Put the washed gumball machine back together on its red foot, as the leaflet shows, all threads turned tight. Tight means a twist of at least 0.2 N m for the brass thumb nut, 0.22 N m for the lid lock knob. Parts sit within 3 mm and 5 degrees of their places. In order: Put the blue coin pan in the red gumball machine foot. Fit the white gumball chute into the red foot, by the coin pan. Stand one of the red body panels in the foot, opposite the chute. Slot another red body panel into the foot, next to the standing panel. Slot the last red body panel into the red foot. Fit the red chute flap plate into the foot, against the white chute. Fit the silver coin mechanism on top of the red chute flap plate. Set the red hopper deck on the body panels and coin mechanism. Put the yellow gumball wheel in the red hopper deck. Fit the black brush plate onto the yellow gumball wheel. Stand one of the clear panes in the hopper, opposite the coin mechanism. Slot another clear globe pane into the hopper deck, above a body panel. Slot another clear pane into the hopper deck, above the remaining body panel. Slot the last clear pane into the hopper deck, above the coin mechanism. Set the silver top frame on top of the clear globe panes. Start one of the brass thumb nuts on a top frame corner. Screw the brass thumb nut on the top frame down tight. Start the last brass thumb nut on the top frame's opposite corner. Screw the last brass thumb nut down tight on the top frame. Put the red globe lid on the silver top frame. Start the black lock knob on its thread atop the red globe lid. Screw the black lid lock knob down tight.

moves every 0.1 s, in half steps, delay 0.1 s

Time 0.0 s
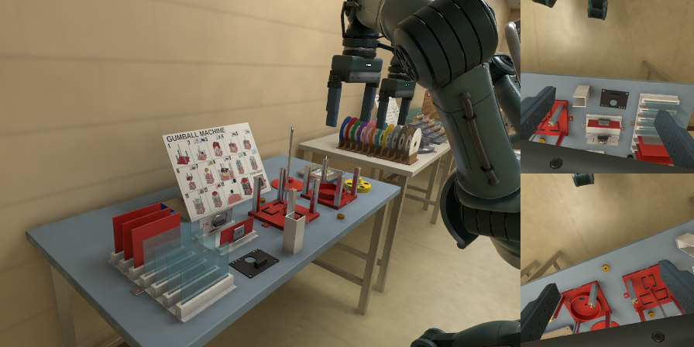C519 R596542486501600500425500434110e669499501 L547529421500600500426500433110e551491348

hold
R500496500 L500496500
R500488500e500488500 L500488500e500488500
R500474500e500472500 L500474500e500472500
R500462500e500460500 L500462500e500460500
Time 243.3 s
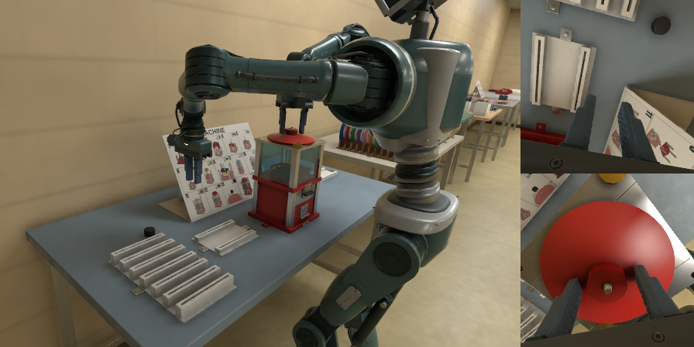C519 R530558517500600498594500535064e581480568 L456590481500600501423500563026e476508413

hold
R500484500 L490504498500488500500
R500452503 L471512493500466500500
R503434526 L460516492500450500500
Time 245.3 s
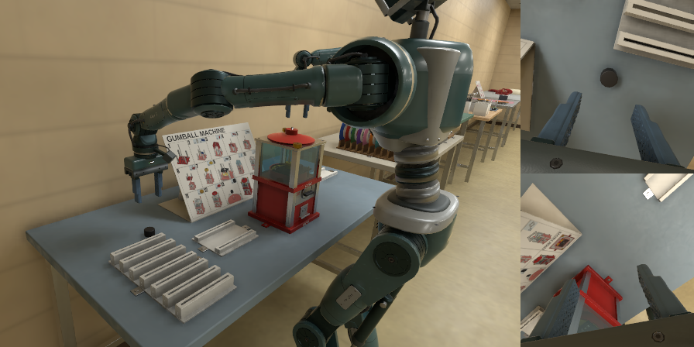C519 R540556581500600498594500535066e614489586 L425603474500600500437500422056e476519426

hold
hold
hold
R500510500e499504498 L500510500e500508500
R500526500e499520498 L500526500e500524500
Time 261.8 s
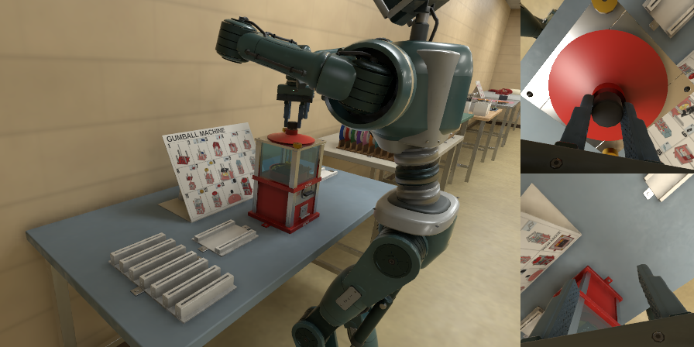C519 R540556580500600498594500535066e614489585 L529552518500600499404500528031e486492457

L497500500500618500500
L497500500499618498500e496512498
L497500500499620498500
L497500500500620500500
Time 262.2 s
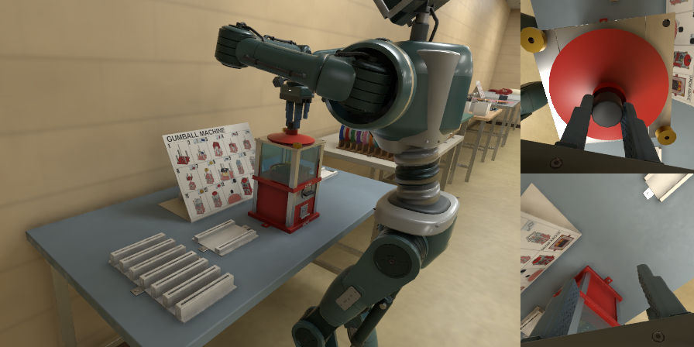C519 R540557580500600498594500535066e614489585 L530552518500600499460501592031e485495457

L497500500500620500500e497512500
L496500501499620498500
L496500501499620498500
L496500501500620500500e498510501
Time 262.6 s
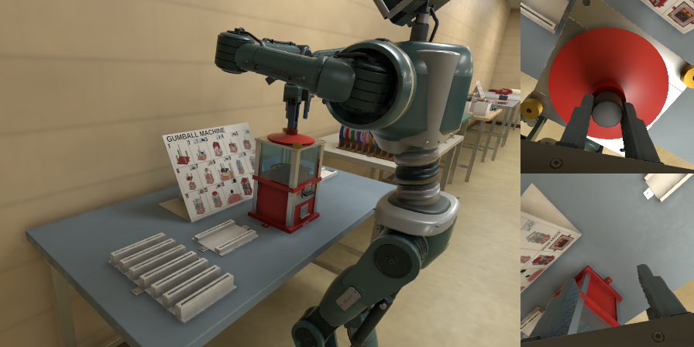C519 R540556580500600498594500535066e614489585 L530552517500600499545501589031e485498458

L497500503500620500500
L497502503502618499500
L497502503502618499500e497506497
L497502503502620499500
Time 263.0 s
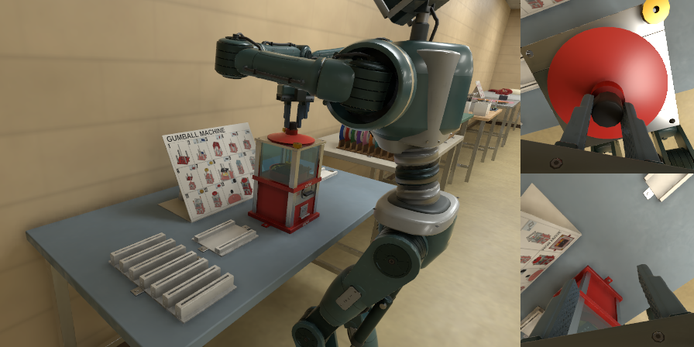C519 R540556580500600498594500535066e614489585 L529552517499600498597501523031e485501458

L497500503502612499500
L497500503502570499500
L498500501500526500500
hold
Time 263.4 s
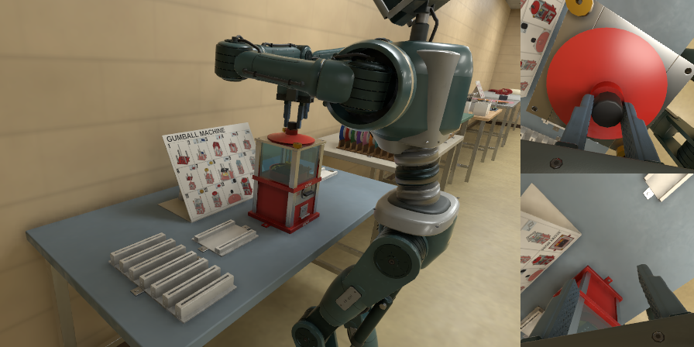C519 R540556580500600498594500535066e614489585 L529552517499600499592501460031e484502458

hold
L498500501500500500510
L498500501500500500509
hold
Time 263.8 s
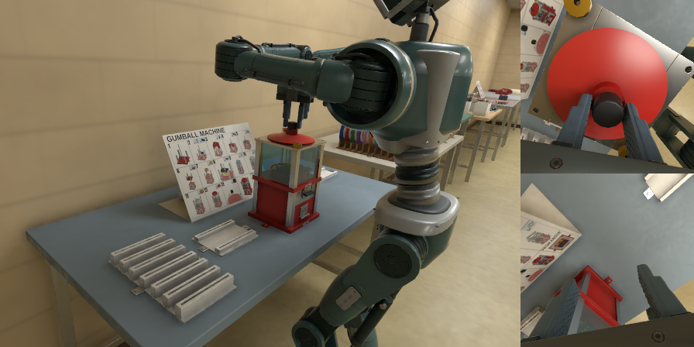C519 R540556580500600498594500535066e614489585 L529552518499600499591501459040e484502458

hold
L500500500500474500500
L500500500500426500500
L500500500500392500500e500486497
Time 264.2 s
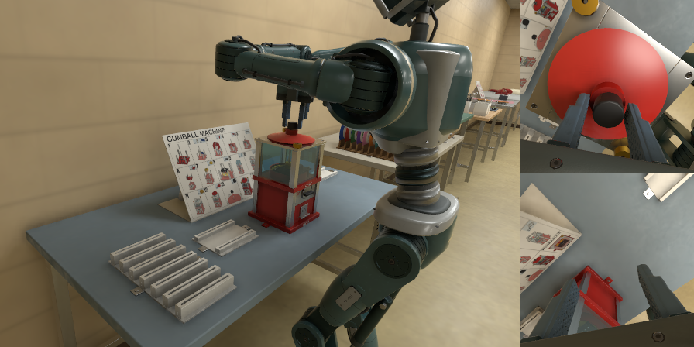C519 R540557580500600498594500535066e614489585 L529552518499600499596501472040e484502458

L500500500500382500500
L501500502501380502500
L500500500500380503500
L500500500498380501500e502486499
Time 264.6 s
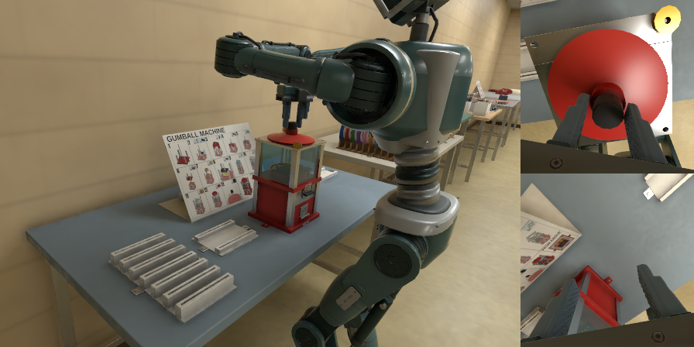C519 R540557580500600498594500535066e614489585 L529552518499600499583501555040e484500458

L500500500500380500500
L500500500501380502500
L500500500501380502500e503486500
L500500500500380500500
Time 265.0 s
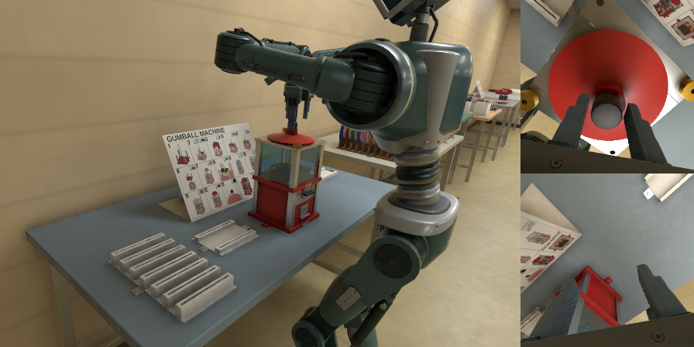C519 R540557580500600498594500535066e614489585 L529552518499600499510501599040e485498457

L500500500500380500500e503480497
L500500500498380501500
L503500500498380501500
L501500502501380502500
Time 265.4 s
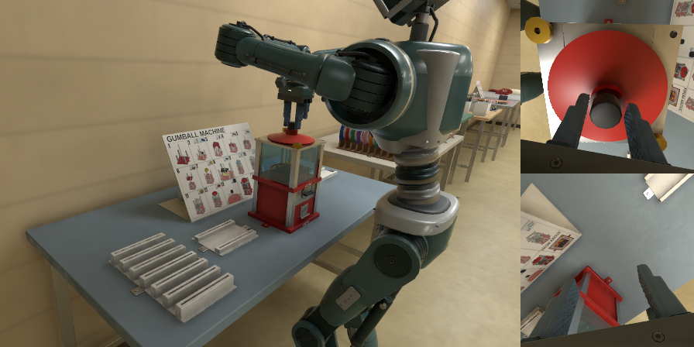C519 R540557580500600498594500535066e614489585 L529552518500600499430500571040e485494457

L500500500501380502500e504482499
L499500498500380500500
L500498500500380500500e506478498
L500500500500380500500
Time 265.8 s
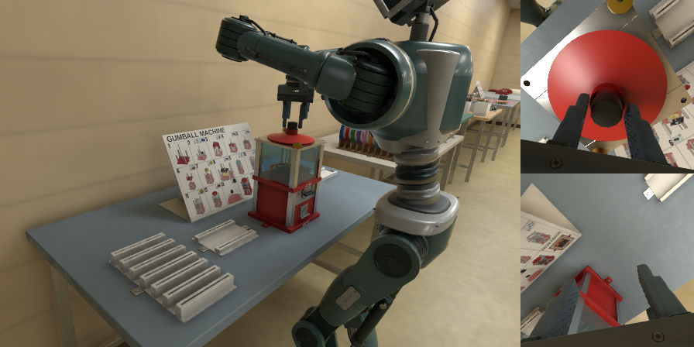C519 R540556580500600498594500535066e614489585 L529552518499600499400499491040e486491457

L500500500500380500500
L500500500500380500500e507476499
L500500500500380503500
L500500500500380503500
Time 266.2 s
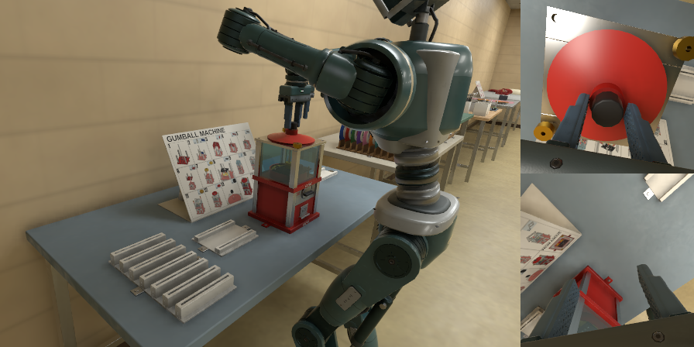C519 R540556580500600498594500535066e614489585 L529552518499600499444499417040e487486456

L500500500500380500500e510476500
L500500500500380500500
L500500500501380502500
L500500500501406502500
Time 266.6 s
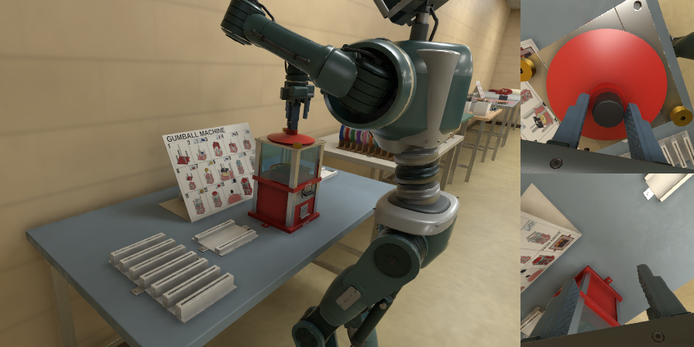C519 R540557580500600498594500535066e614489585 L529553518499600499528499404040e489481457

L500500500500454500500
L500498500500488500500
hold
L500500500
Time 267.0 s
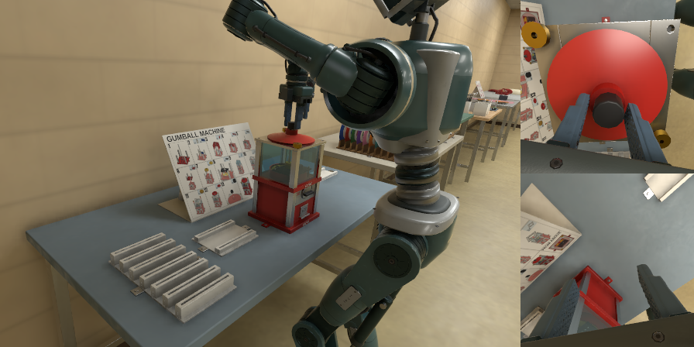C519 R540557580500600498594500535066e614489585 L529552518499600499557500418040e490479457

L500500500500500500460
hold
hold
hold
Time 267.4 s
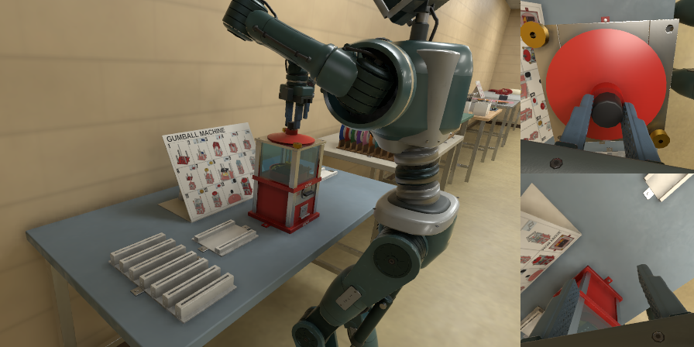C519 R540556580500600498594500535066e614489585 L529552518499600499557500418031e490479457

hold
hold
L498500501500526500500
L498500501500574500500e494512499
L498500501502608499500
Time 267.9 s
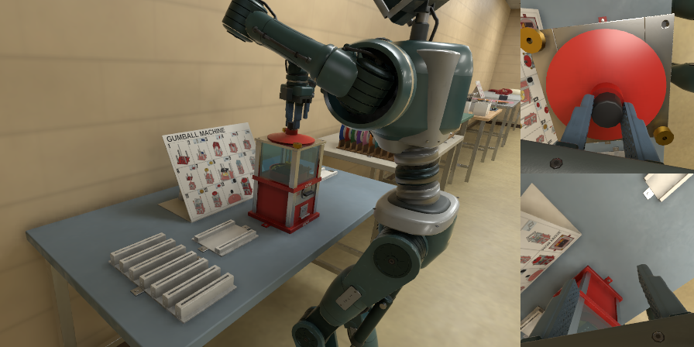C519 R540556580500600498594500535066e614489585 L529552518499600499545500411031e490479457

L498500501500618497500
L498500501499620498500e490522500
L498500501500620500500
L498502501500620500500
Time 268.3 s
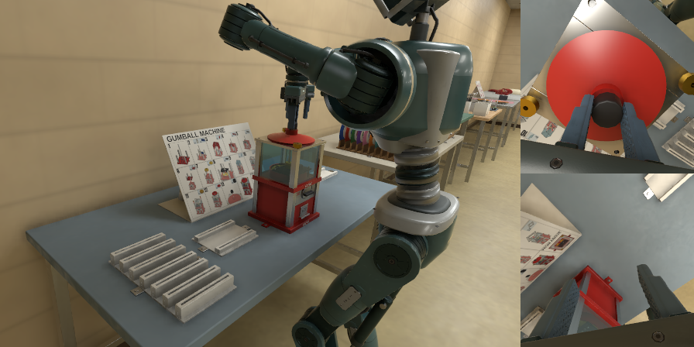C519 R540556580500600498594500535066e614489585 L529552518499600499461499408031e488484456

L498502501500620500500e493522501
L498502501499620498500
L498502501499620498500e496516501
L498502501500620497500
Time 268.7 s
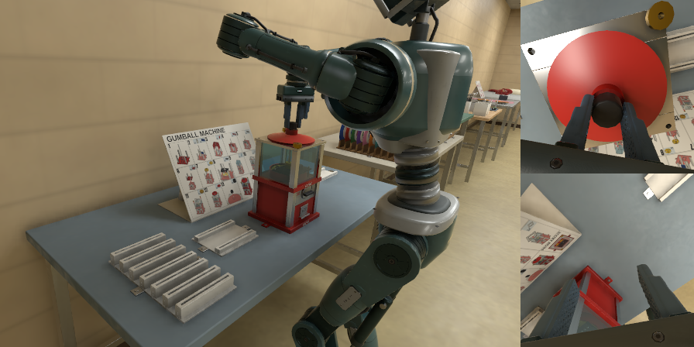C519 R540557580500600498594500535066e614489585 L529552518499600499404499471031e486489457

L498502501502620499500
L498502501502620499500
L498502501500620497500e497512500
L498502501499620498500
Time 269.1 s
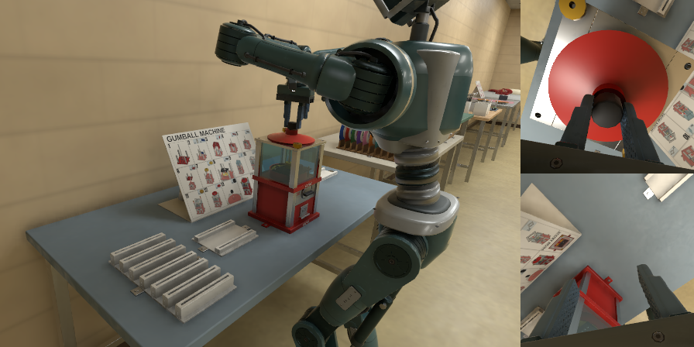C519 R540556580500600498594500535066e614489585 L529553518499600500417500556031e485493457

L498502501499620498500
L498500501499620498500
L498502501499620498500e497516503
L498502501499620498500
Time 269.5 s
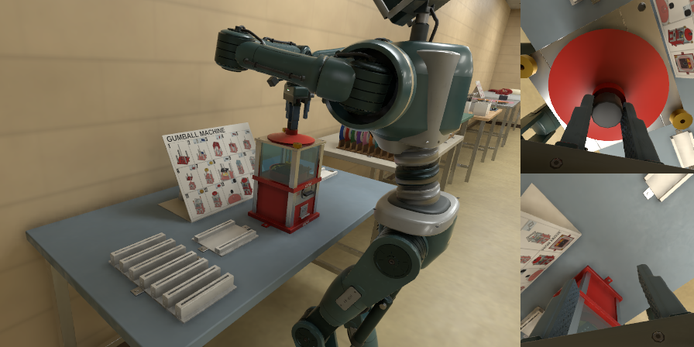C519 R540556580500600498594500535066e614489585 L529553518500600499490501599031e485497457

L498502501499620498500e500510503
L498502501499620498500
L498502501500620500500
L498502501502620499500e500506500
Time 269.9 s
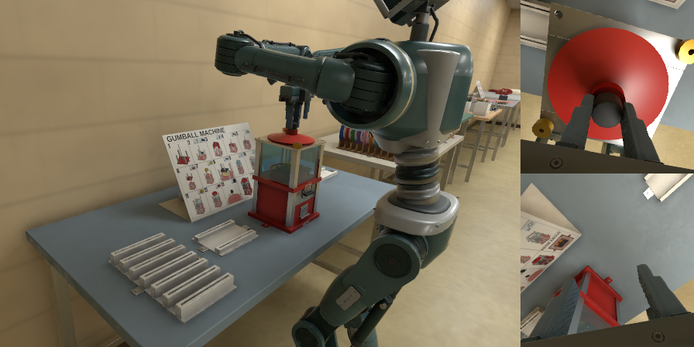C519 R540557580500600498594500535066e614489585 L529553518499600498570501571031e485499458

L498502501502620499500
L498502501500620497500
L498502501499620498500
L498502501500594500500e500508503
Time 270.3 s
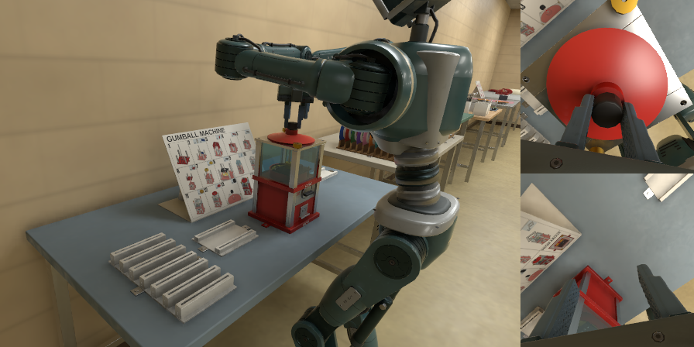C519 R540556580500600498594500535066e614489585 L529553518499600498600501491031e485502458

L498500501502548499500
hold
hold
hold
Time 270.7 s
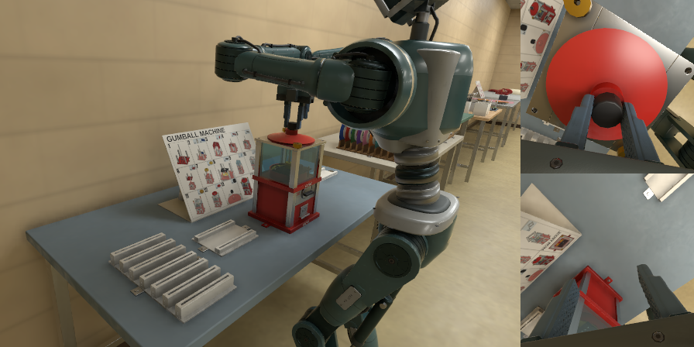C519 R540557580500600498594500535066e614489585 L529553518499600499592501460031e484503458

L498500501500500500510
hold
hold
hold
L500500500500472500500
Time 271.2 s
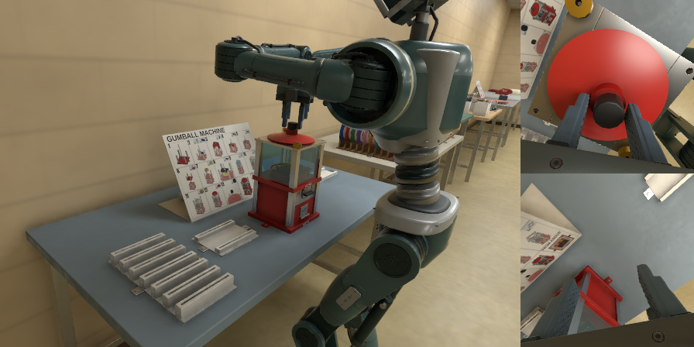C519 R540557580500600498594500535066e614489585 L529553518499600499592501460041e484503458

L500500500500426500500e500488497
L500500500500394500500
L500500500500382500500
L500500500498380501500
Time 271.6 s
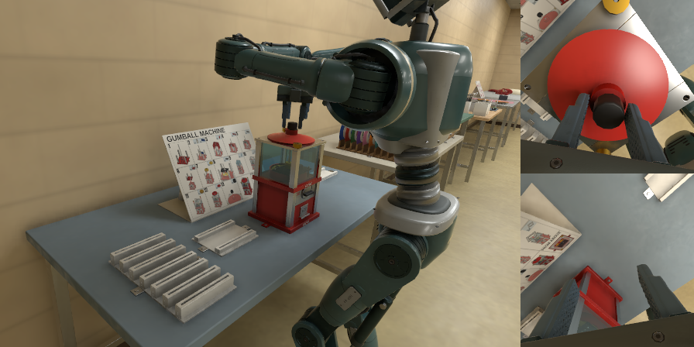C519 R540557580500600498594500535066e614489585 L529553518499600499600501504041e484501458

L500500500500380503500e500484497
L502500499501380502500
L502500499500380500500
L500500500500382500500
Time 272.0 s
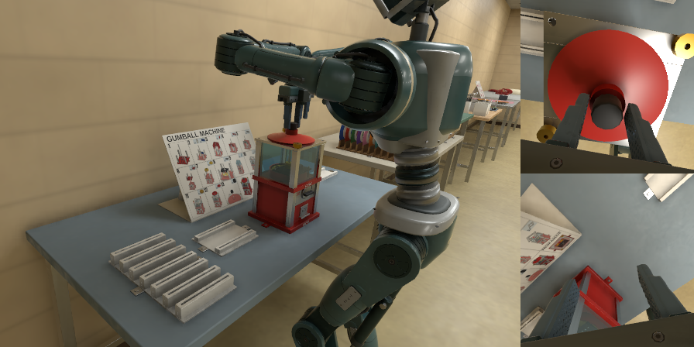C519 R540556581500600498594500535066e614489585 L529553518499600499560501580041e485499458

L500500500498382501500e503484500
L500500500498380501500
L501500502501380502500
L500500500501380502500e503484497
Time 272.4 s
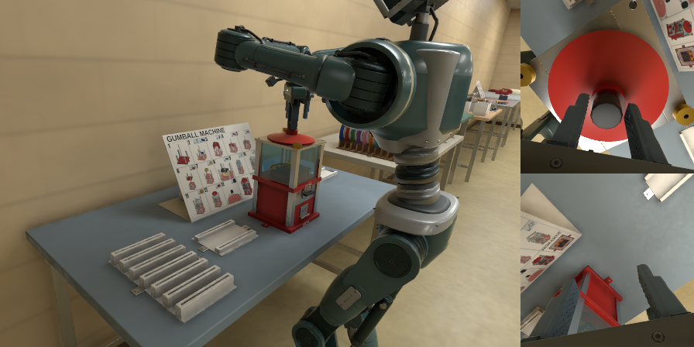C519 R540556580500600498594500535066e614489585 L529553518500600499477501597041e485496457

L500500500500380500500
L500500500500380500500
L500500500500380500500e504480499
L500500500498382501500
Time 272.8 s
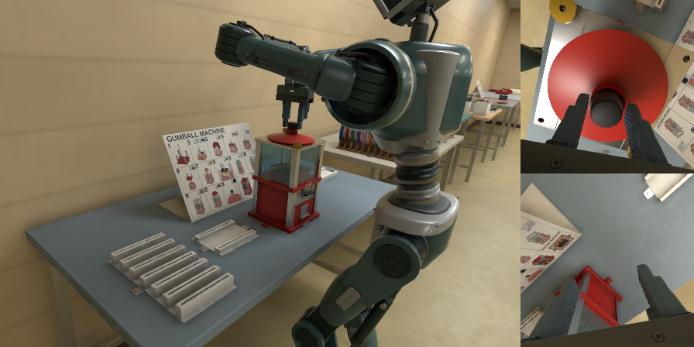C519 R540557580500600498594500535066e614489585 L529553518500600500410500544041e485493457

L500498500498382501500
L500500500500380500500
L500500500501380502500e506478498
L500500500501380502500
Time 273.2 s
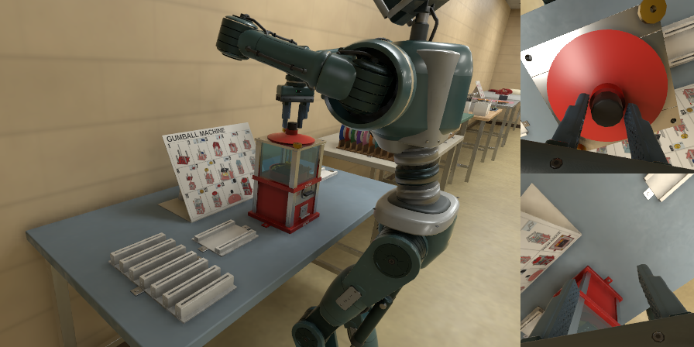C519 R540557581500600498594500535066e614489585 L529553518499600499408499460041e486490457

L500500500500380500500
L500500500500380500500e509476498
L500500500500380500500
L500500500500408500500
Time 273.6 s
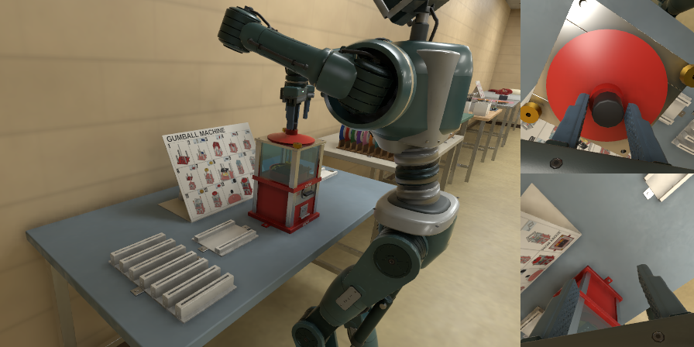C519 R540557580500600498594500535066e614489585 L529553518499600499473499404041e488485456

L500500500500454500500
hold
hold
hold
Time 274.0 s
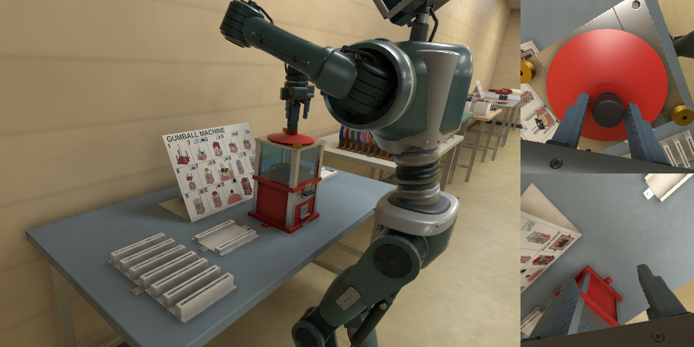C519 R540557580500600498594500535066e614489585 L529553518499600499515499401041e489483456

L500500500500500500460
hold
hold
hold
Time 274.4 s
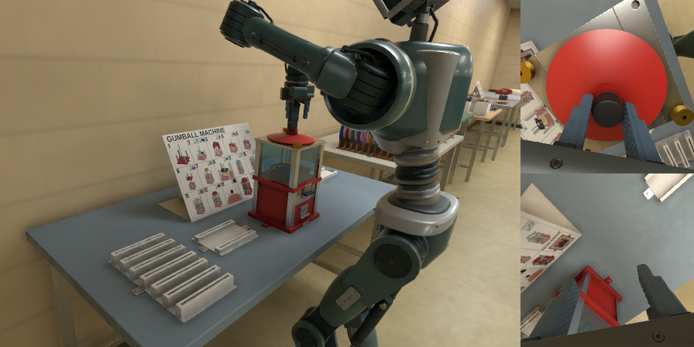C519 R540556580500600498594500535066e614489585 L529553518499600499515499401032e489483456

hold
hold
L500500503500528500500
L500500503500574500500e496510501
L500500503500606500500
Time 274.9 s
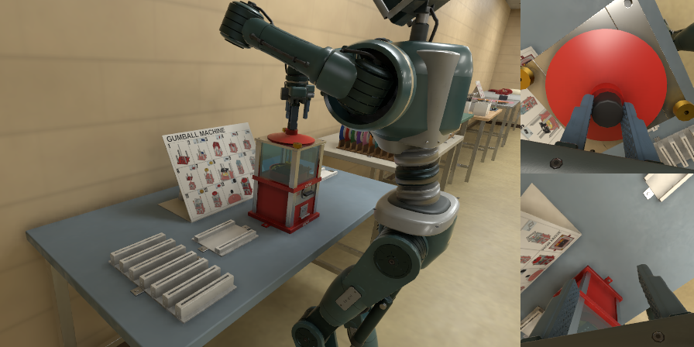C519 R540556580500600498594500535066e614489585 L529553518499600499501499400031e489483456

L498500501500618500500
L500500500500622497500e492522499
L500500500500622497500
L500500500499620498500
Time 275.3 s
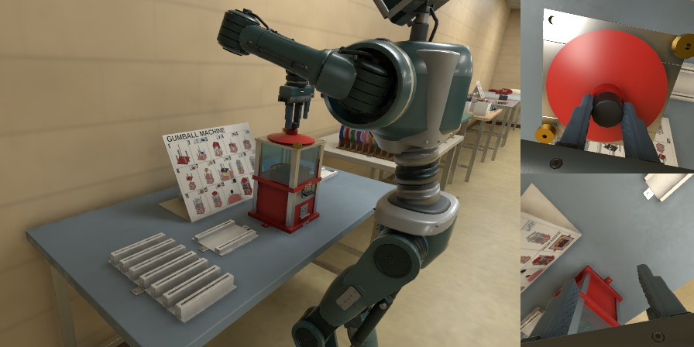C519 R540557581500600498594500535066e614489585 L529553518499600499425499434031e487487457

L500500500502620499500e496518501
L500500500500620497500
L498500501499620498500
L497500500499620498500e496518501
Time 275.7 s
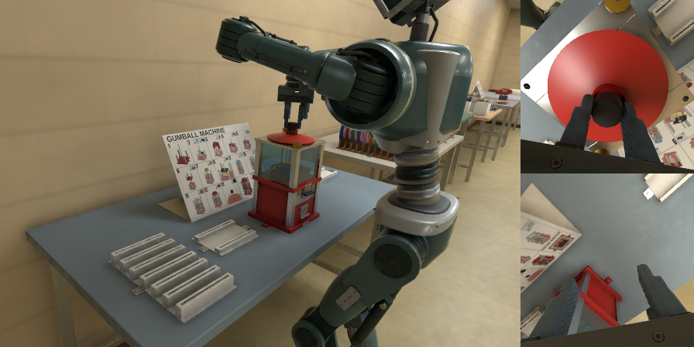C519 R540557580500600498594500535066e614489585 L529553518499600499401499516031e486491457

L497500500500620497500
L497500500500620497500e496514498
L497500500499620498500
L497500500500620500500
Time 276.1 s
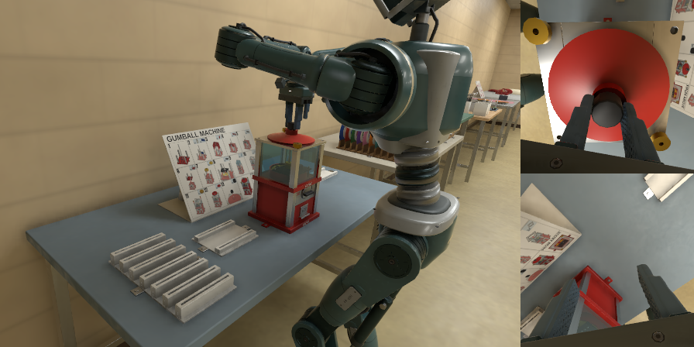C519 R540556580500600498594500535066e614489585 L530553518500600499450500587031e485495457

L497500500500620500500e498512501
L496500501499620498500
L496500501500620500500
L496500501500620500500e500508503
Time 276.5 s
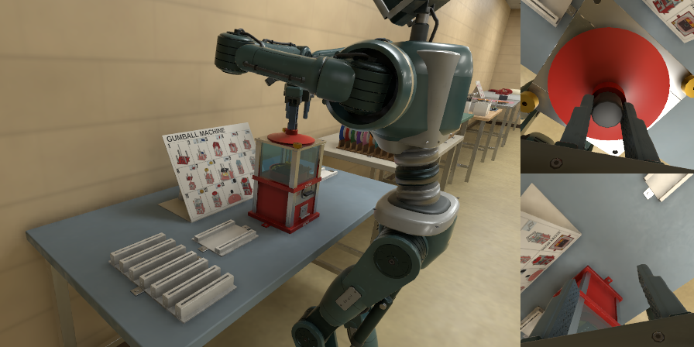C519 R540556580500600498594500535066e614489585 L530553518500600499535501594031e485498458

L496500501500620500500
L497500503500620500500
L497500503502620499500e499506498
L497500503502620499500
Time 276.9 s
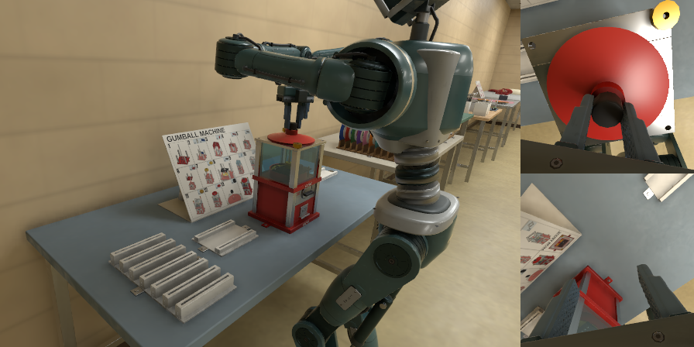C519 R540556580500600498594500535066e614489585 L529553517499600498595502533031e484501458

L497500503500620497500
L497500503499594498500
L497500503500548500500
hold
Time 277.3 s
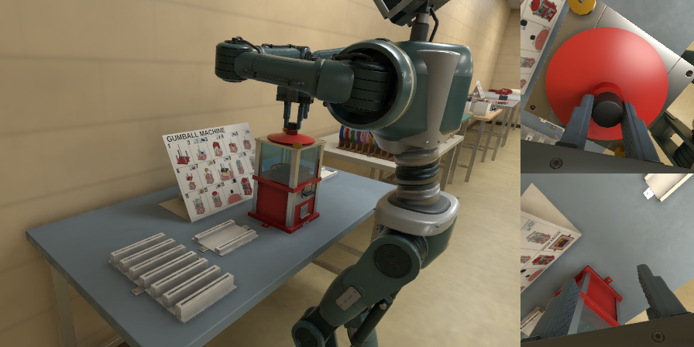C519 R540556580500600498594500535066e614489585 L529553517499600498592501460031e484503458

hold
L498500501502498499510
L498500501502498499509
hold
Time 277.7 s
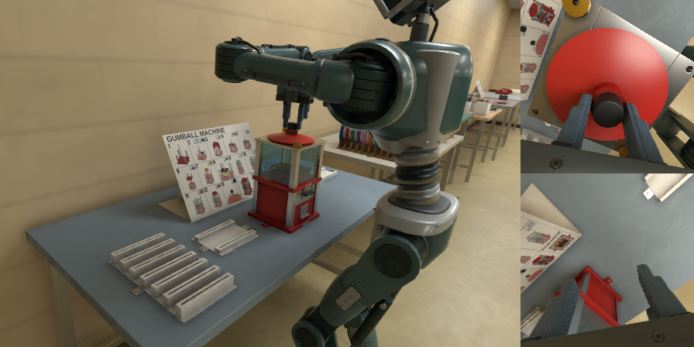C519 R540557580500600498594500535066e614489585 L529553518499600499591500458040e484503458

hold
L501500502500492500500
L500500500498452501500e503492503
L500500500498406501500
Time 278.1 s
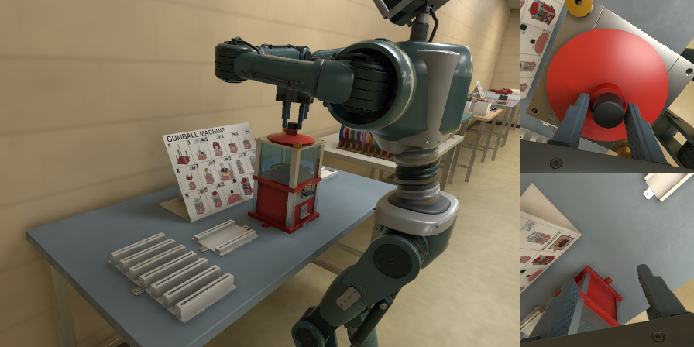C519 R540557580500600498594500535066e614489585 L529553518499600499593500464040e484503458

L500500500501384502500e502484499
L500500500501380502500
L500500500500380500500
L500500500500380500500
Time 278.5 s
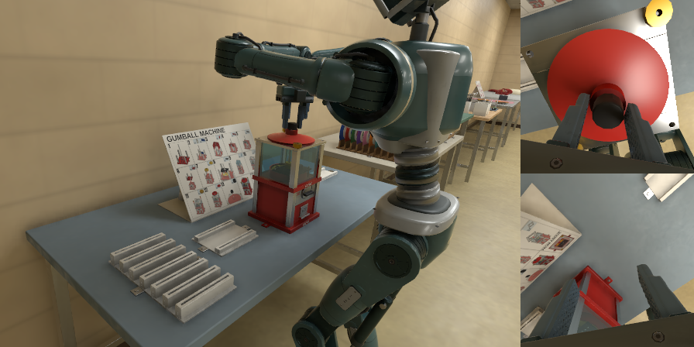C519 R540557580500600498594500535066e614489585 L529553518499600499589501545040e484501458

L500500500500380503500e502486499
L500500500500380503500
L501500502500380500500
L500500500500380500500e502486499
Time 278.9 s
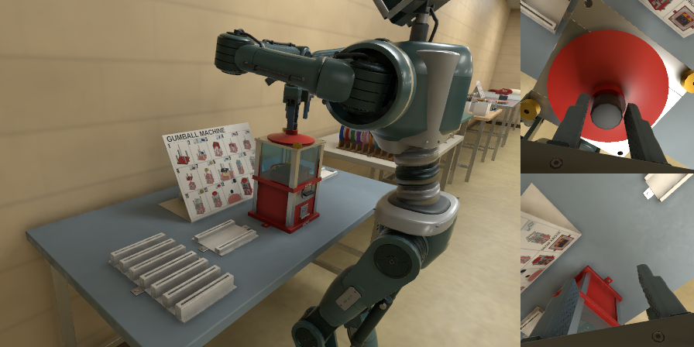C519 R540557580500600498594500535066e614489585 L529553518499600499522501598040e485499458

L500500500500380500500
L502500499501380502500
L500500500498380501500e503482497
L500500500498380501500
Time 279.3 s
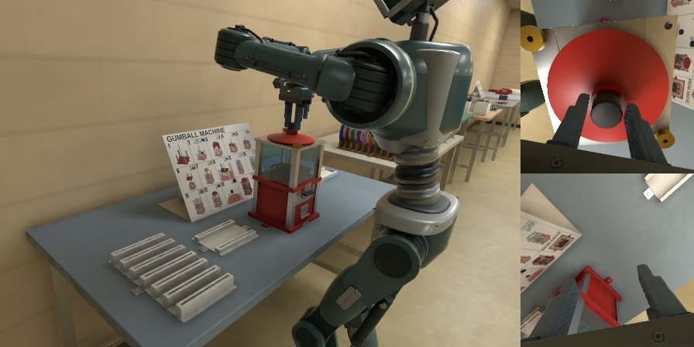C519 R540557580500600498594500535066e614489585 L529553518500600500438500579040e485496457

L500500500500380500500
L500500500501380502500e503482497
L500500500500380500500
L500498500500380500500
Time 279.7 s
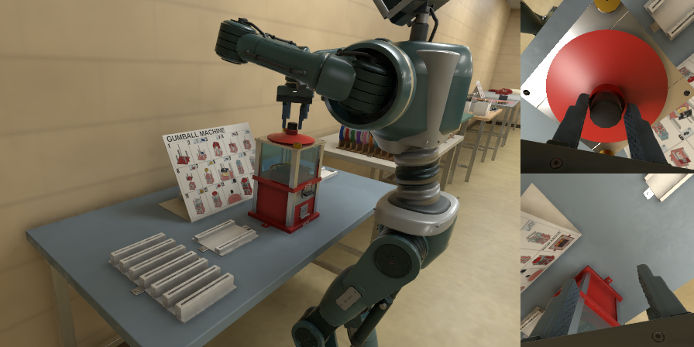C519 R540556580500600498594500535066e614489585 L529553518499600500400499502040e486492457

L500500500500380500500e507476499
L500500500500380503500
L500500500498380501500
L500500500500380500500
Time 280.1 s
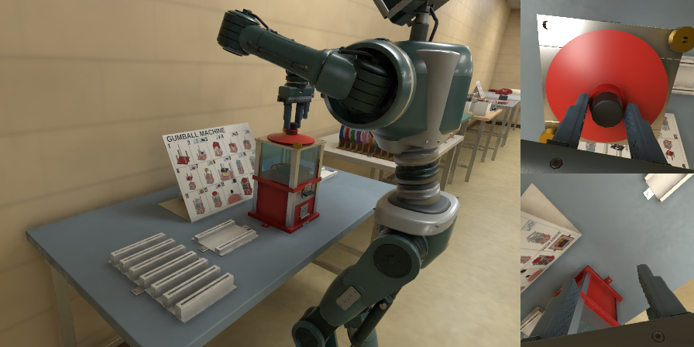C519 R540556580500600498594500535066e614489585 L529553518499600499435499424040e487487457

L500500500501380502500
L500500500501382502500e510474500
L500500500501380502500
L500498500500388500500
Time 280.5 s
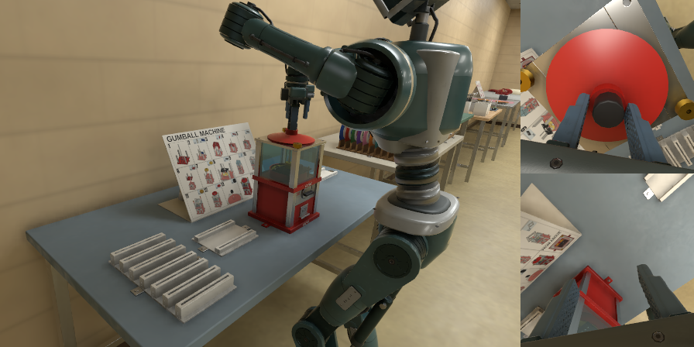C519 R540556580500600498594500535066e614489585 L529553518499600499516500401040e488483457

L500500500500430500500
L500500500500474500500
hold
L500500500500500500500
